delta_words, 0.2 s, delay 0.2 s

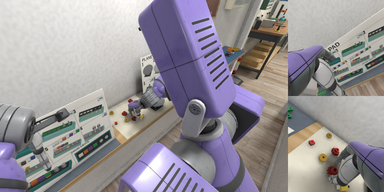R -41 639 633, 0 100 0, -70 0 71, 18, tips 15 24 124, 15 70 125, 6 43 74, -10 40 66. L -276 370 227, 0 100 0, 76 0 -65, 96, tips 15 12 123, 21 -106 124, 4 -106 125, -13 -107 122. Base. Camera 1544, 2 61 80, 100 -3 0

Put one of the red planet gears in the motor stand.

R right 0 close 9t500507500i500492500m500500499r500500500 B500500500
